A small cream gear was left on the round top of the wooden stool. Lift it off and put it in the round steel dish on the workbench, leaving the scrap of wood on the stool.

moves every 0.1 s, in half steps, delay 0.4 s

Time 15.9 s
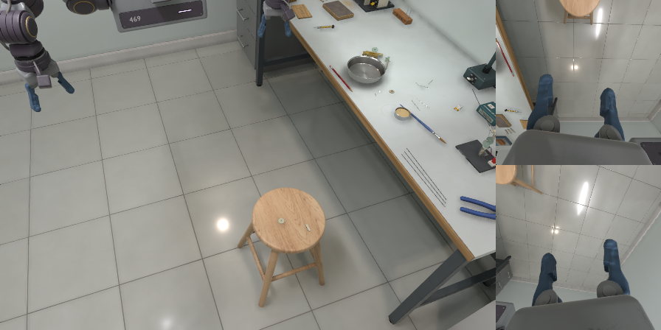C551 R391647416502600498434500425072e384578482 L528658506500600497400499491072e481571533

hold
L499512496
L498532488
L497558476
L495580466
L494600458494500499500
L490614451485500499500
L487622446475500497500
L486626442467502497500
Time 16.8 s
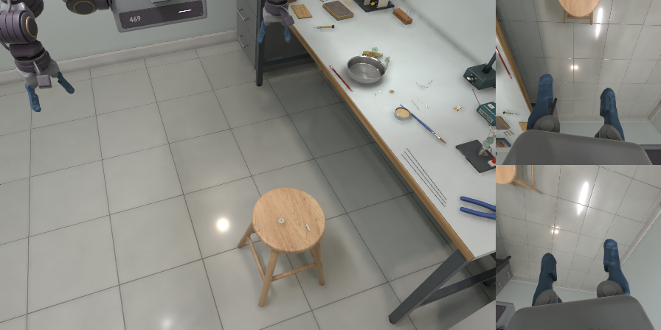C551 R391647416502600498434499425072e384578482 L528668503500600497400499491072e485573528

L484626442460502496500e572574420
L482626440458502496500
L480626441458502496500
L477624439458502496500
L476624440458500496500
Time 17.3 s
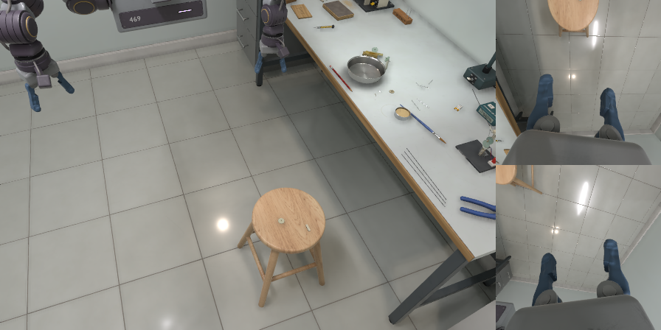C551 R391647416502600498434499425072e384578482 L525692491501598480400499492072e498583513

L473622438456500497500
L471622437456500497500e541648453
L471620437458502496500e529656463
L469620437460502496500e517658474
L465620438462502495500e507654486
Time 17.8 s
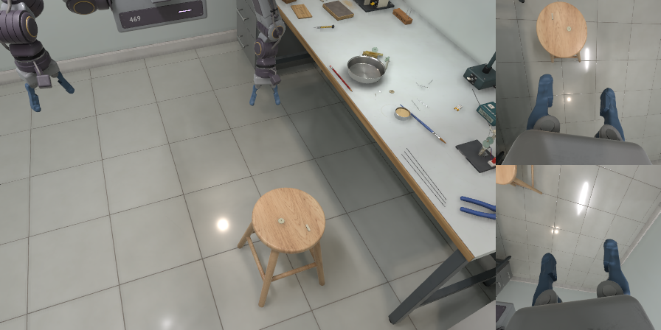C551 R391647416502600498434499425072e384578482 L521714480502590457400499494072e511605499

L464616442471500498500e502640498
L463610446e504622509
L468596453e507600517
L474580460e506582519
L484556471e503558516
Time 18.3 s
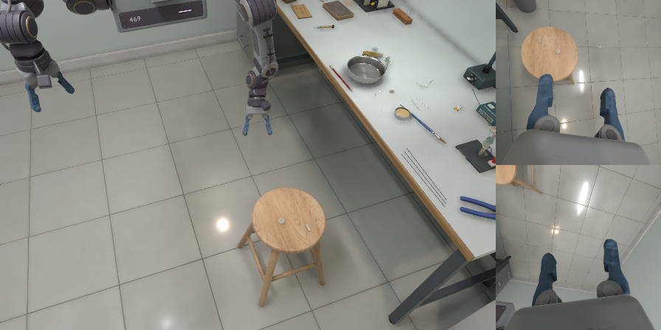C551 R391647416502600498434499425072e384578482 L515738468502577436400500496072e514634494

L491532484
hold
hold
hold
hold
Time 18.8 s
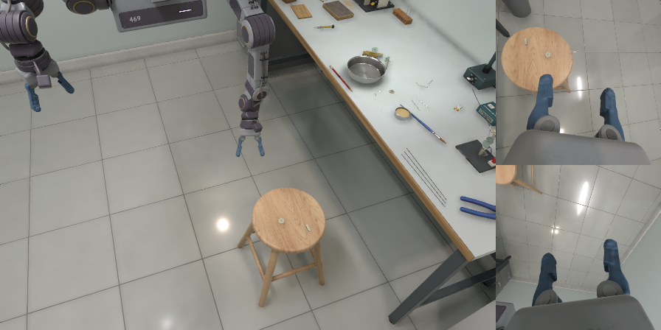C551 R391647416502600498434499425072e384578482 L510753460503574433400500495072e515650496

B501501500
B508505500
B520512499
B533519499
B543525499
B549529499
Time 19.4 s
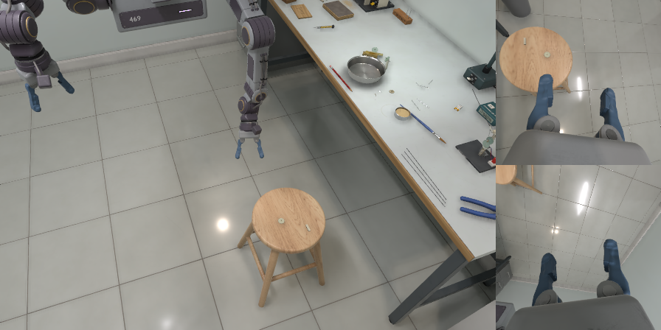C551 R392647415502600498434500425072e385578481 L510753460503574433400500495072e516650496

B550530498
B546528498
B538523498
B527516499
L496502503 B514508500
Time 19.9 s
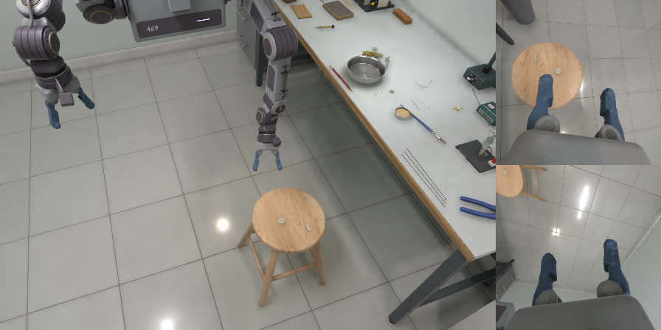C551 R412647398502600498434500425072e405578464 L531753442503574433400500496072e536650479

hold
hold
hold
hold
hold
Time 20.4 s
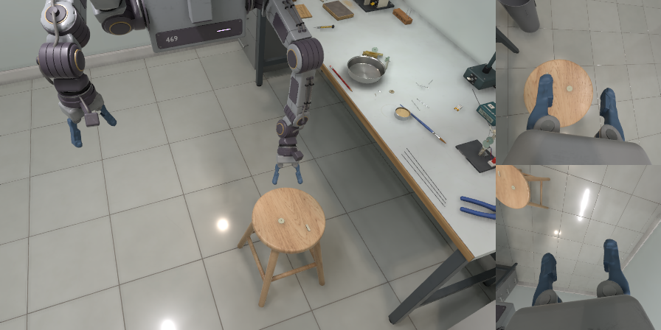C551 R423647389502600498434500425072e416578455 L542753432502574433400500496072e547650469

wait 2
R500506500e500506500 L500506500e500506500
R500518500e500518500 L500518500e500518500
R500532500e500532500 L500532500e500532500
R500546500e500544500 L500546500e500546500
R500558500e500552498 L500558500e498558502
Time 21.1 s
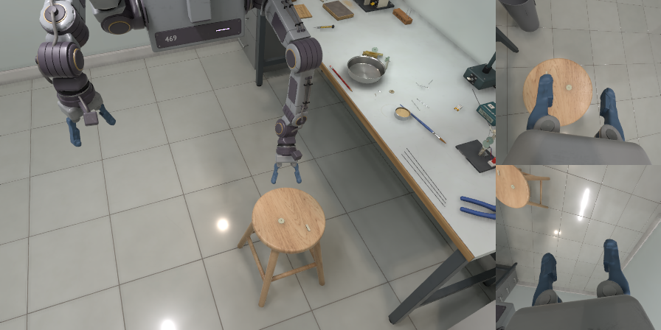C551 R422647389502600498434499425072e415578455 L541753432502574433400500496072e546651469

R500564500e500556498 L500564500e498564502
R500566500e500558498 L500566500e498566502
R500562500e500558498 L500562500e500562502
R500560500e500558500 L500560500e500560500
R500558500e500558500 L500558500e500558500
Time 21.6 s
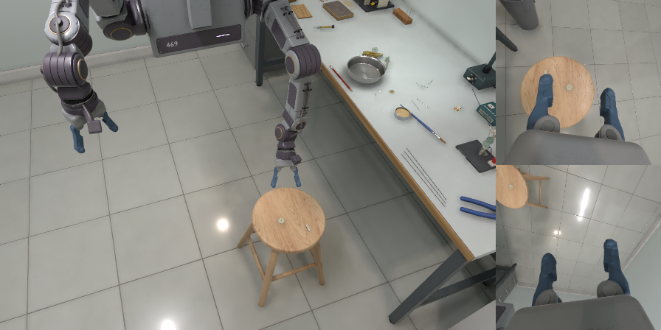C551 R422656389502600498434500425072e415586455 L541762432502574433400500496072e546660469

R500556500e500558500 L500556500e500556500
R500556500e500558500 L500556500e500556500
R500556500e500558500 L500556500e500556500
R500558500e500558500 L500558500e500558500
R500558500e500558500 L500558500e500558500
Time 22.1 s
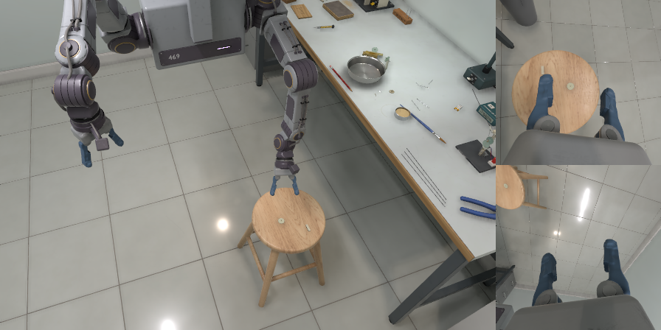C551 R422667389502600498434500425072e415597454 L541773432502574433400500496072e546672470

R500558500e500558500 L500556500e500556500
R500558500e500558500 L500558500e500558500
R500558500e500558500 L500556500e500556500
R500558500e500558500 L500558500e500558500
R500556500e500558500 L500556500e500556500
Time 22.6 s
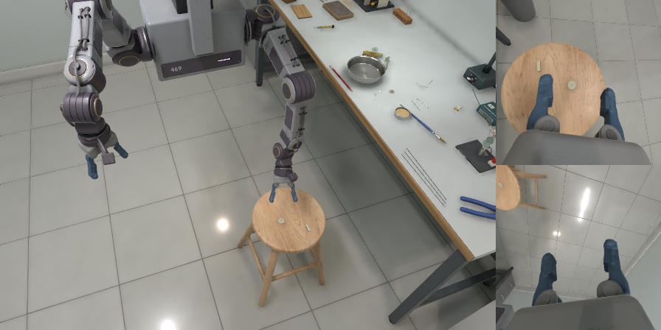C551 R422678389502600498434500425072e415609454 L541785432502574433400500496072e546683469

R500552500e500556502 L500554500e502554500
R500544500e501554504 L500546500e502546498
R500534500e501544504 L500534500e501534496
hold
hold
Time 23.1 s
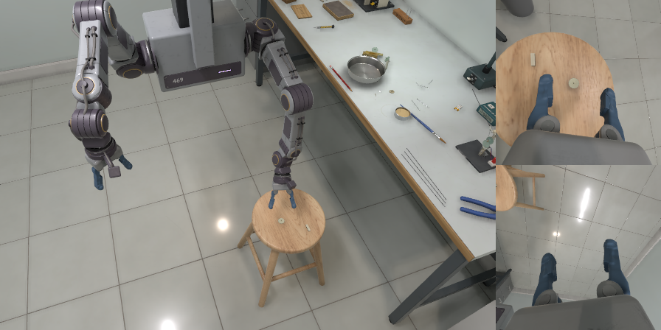C551 R422689389502600498434500425072e415620454 L541796432502574433400500496072e546694469

hold
hold
L501514494500500500468
L501526485
L500536480e501538514
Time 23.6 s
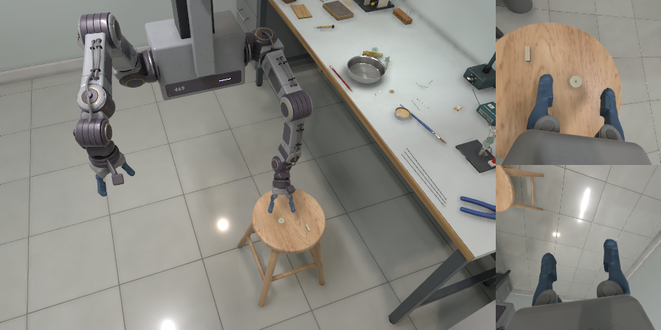C551 R422694389502600498434499425072e415625455 L541801432502574433400500496072e546698469

L502538479e504542518
L503538483e504542520
L503534487
L502528489
L501522494
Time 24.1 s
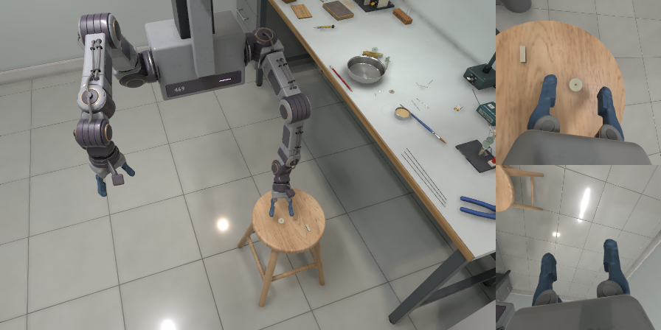C551 R422695389502600498434499425072e415625455 L541805429502574433400500496053e546703471

L499514496
hold
hold
hold
hold
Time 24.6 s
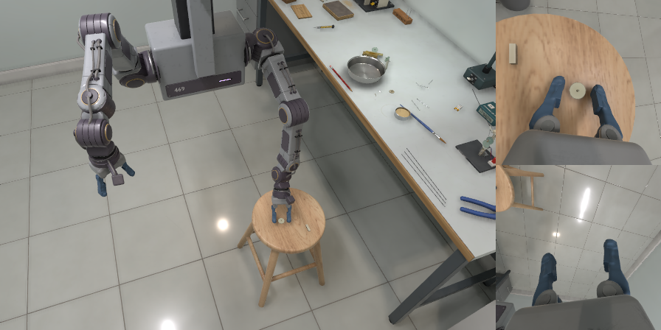C551 R422695389502600498434499425072e415625455 L541811427502574433400500496040e546709473

L500506498500500500490
L500506498500500500490
L500506498500500500490
hold
L500506500500500500490
L498506500500500502490
hold
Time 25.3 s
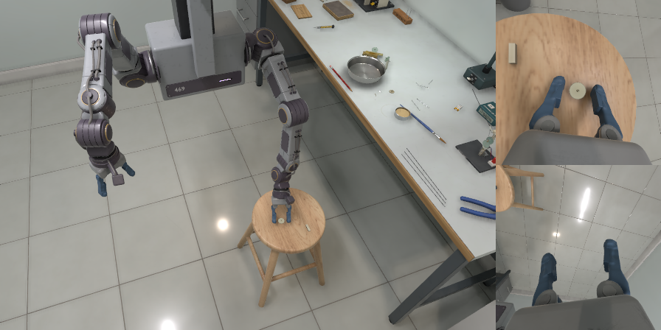C551 R422695389502600498434500425072e415625455 L542811427503574433400500496036e546709473

hold
hold
hold
L494506499502500500493
L494506499502500500504
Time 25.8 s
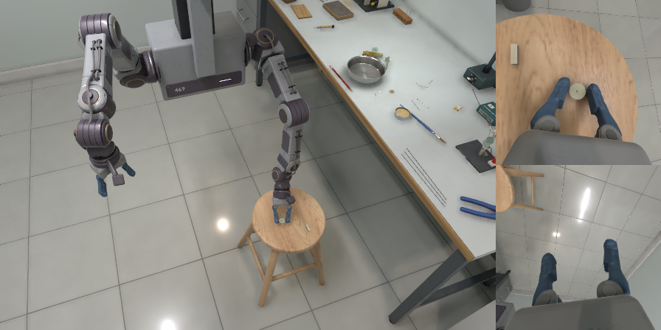C551 R422695389502600498434500425072e415626455 L542811427503574433400500496025e546709473

hold
hold
hold
hold
hold
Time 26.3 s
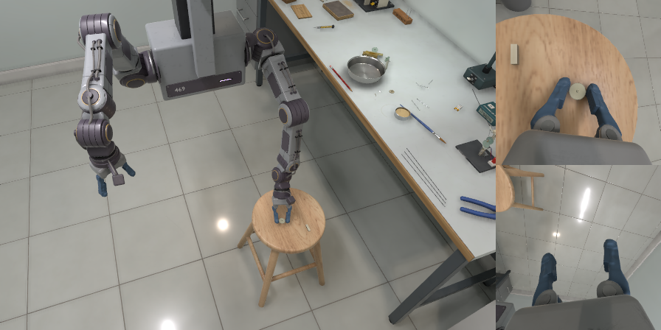C551 R422695389502600498434500425072e415626455 L542811427503574433400501496024e546709473

L494490501
L496474501
L498450498
L502434500
L502430498
L500436498e509436484
L500456500
hold
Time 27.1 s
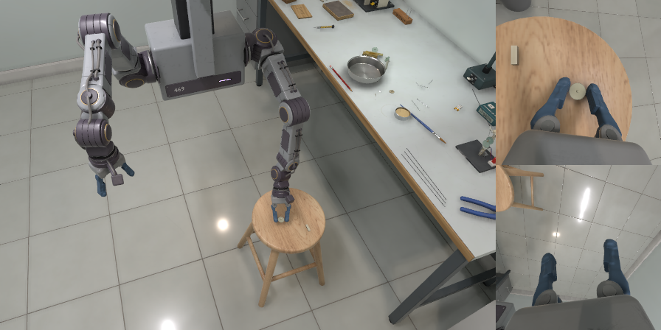C551 R422695389502600498434500425072e415626455 L541806427503575433400501496025e548703471

L500490500
hold
L500498500
hold
L502496500
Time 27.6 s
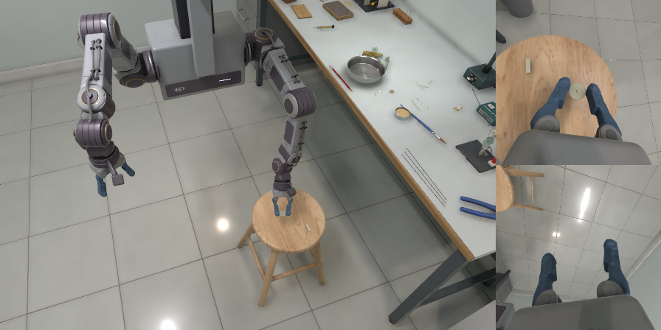C551 R422695389502600498434500425072e415625455 L542797427503575433400500496025e549694469

L502482502498500502500
L505462503
L514440509
L524420516
L538404527
L551392539e535390521
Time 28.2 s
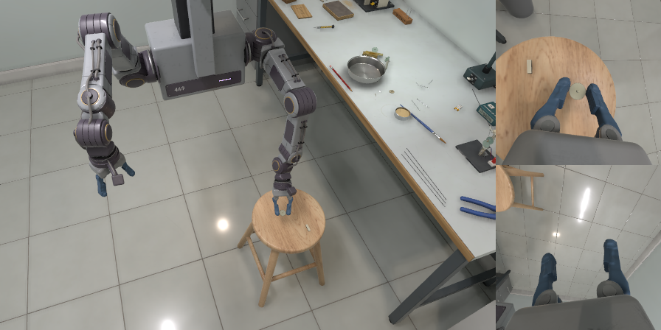C551 R422695389502600498434500425072e415625455 L542795428503574433400500496025e550692469

L563388548e537388533
L570386555
L575388560
L579390566
L581392567
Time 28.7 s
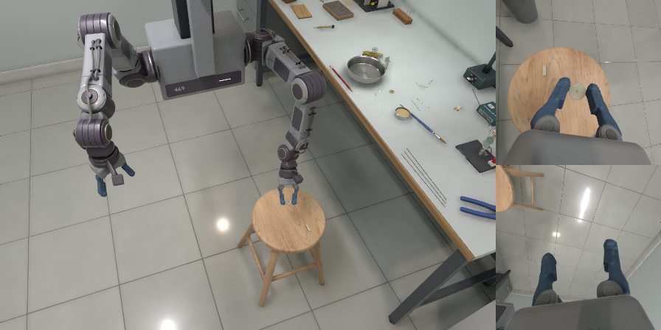C551 R422695389502600498434500425072e415625455 L548778432503574433400500496025e556674472

L581396569
L582396571e516410589
L582398571
L582398573500494500500
L585398575500484500500
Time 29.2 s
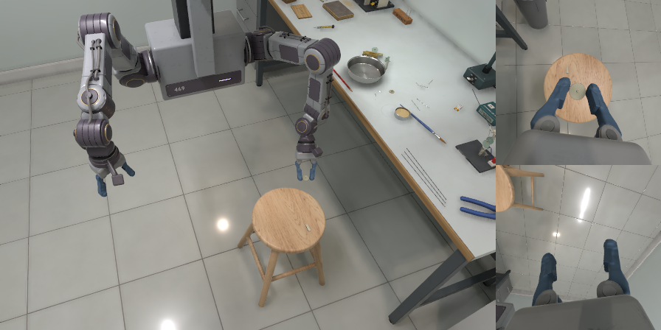C551 R422695389502600498434500425072e415625455 L563756444503574433400500496025e564653486

L585400579500470500500
L586400581500460500500e453426561
L583402585500452500500e439436531
L583402587500448500500e429448504
L580404592500448500500e430460488
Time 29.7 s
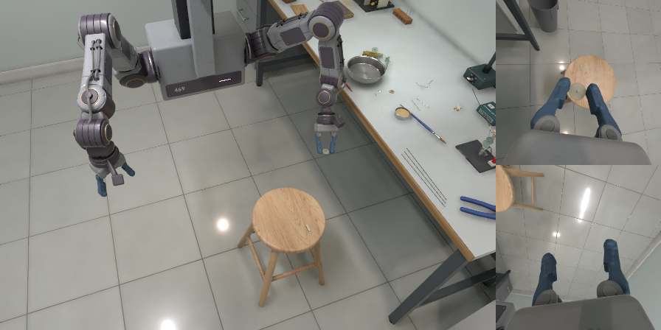C551 R422695389502600498434500425072e415626455 L581734460507574434401500489024e563636502

L579404596500448500500e436470484
L574408603500448498500e448478484
L570414612500446498500e458480496
L563426622500446498500e472482514
L559440631500448498500e487488517
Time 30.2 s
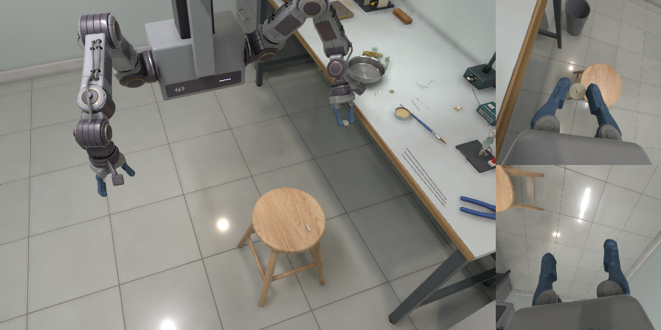C551 R422695389502600498434500425072e415625455 L595717476526575438408499461024e550626505

L554456638500448498500e503496516
L550470645502448500500e517500521
L547486650502446500500e527502531
L545500652502446500500e535504542
L545512650502448500500e544512544
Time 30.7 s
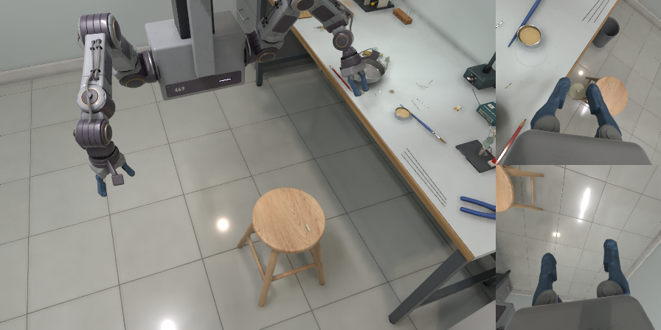C551 R422695389502600498434500425072e415626455 L609701501547574452430499429024e545623507

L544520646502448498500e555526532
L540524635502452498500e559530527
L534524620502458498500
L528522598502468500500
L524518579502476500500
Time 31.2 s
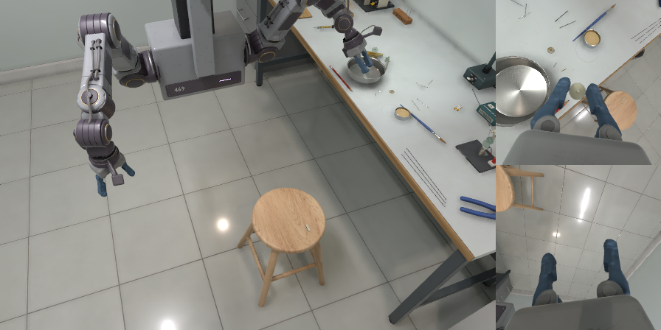C551 R422695389502600498434500425072e415625455 L618701527560574469455499411024e553624515

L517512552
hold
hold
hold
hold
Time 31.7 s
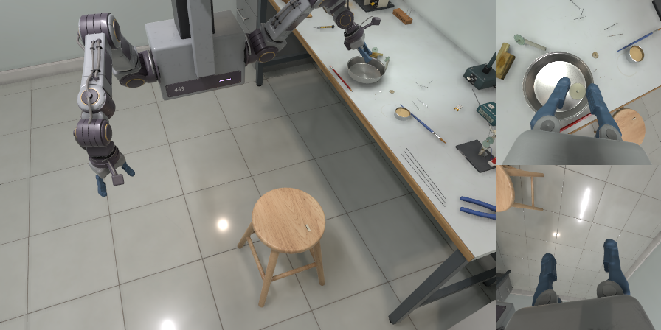C551 R422695389502600498434500425072e415625455 L624705548565574485478499402024e561629521

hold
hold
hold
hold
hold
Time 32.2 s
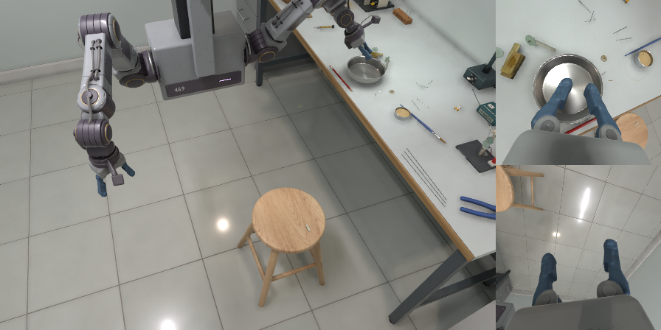C551 R422695389502600498434500425072e415625455 L625705549566574486480499402019e561629521

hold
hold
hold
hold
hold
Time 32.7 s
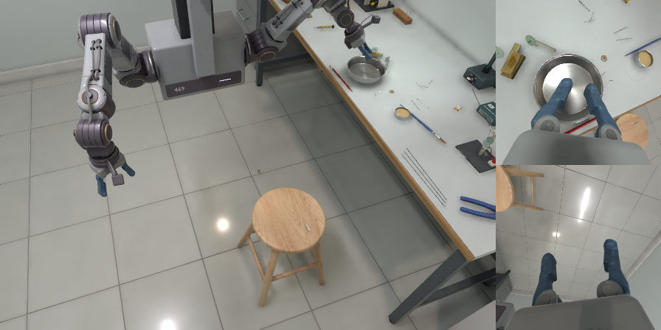C551 R422695389502600498434500425072e415625455 L625705549566574486479500402019e561629521

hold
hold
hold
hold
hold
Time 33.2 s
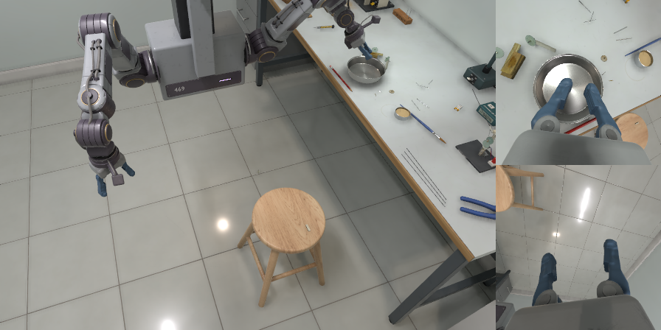C551 R422695389502600498434500425072e415625455 L625705549566574486479500402019e561629521

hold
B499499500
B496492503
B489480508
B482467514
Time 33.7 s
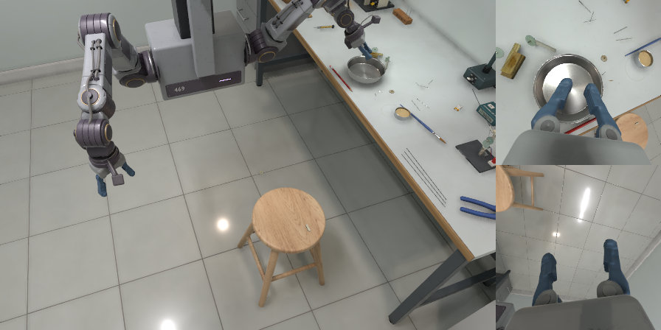C551 R422695389502600498434500425072e415625455 L625705549566574486479499402019e561629521

B476457518
B473450520
B472448520
B474450520
B477456518
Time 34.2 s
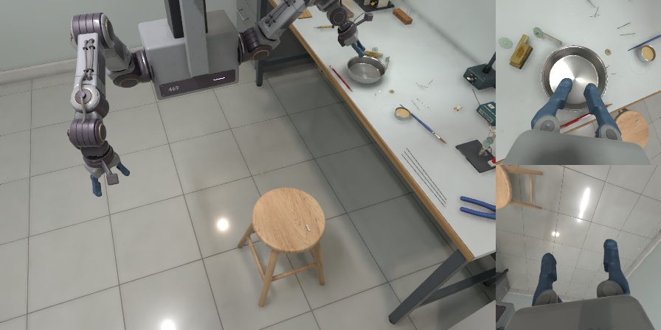C551 R415695390502600498436499423072e404625456 L613705556566574488482500402019e547629527

B482465514
B488478509
B495491504
hold
hold
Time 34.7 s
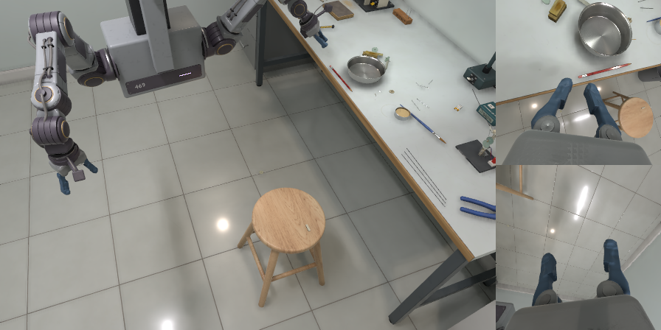C551 R394695391502600498442499419072e380625456 L580706571567574492489499401019e518629537

hold
hold
hold
hold
L490518492500500500536
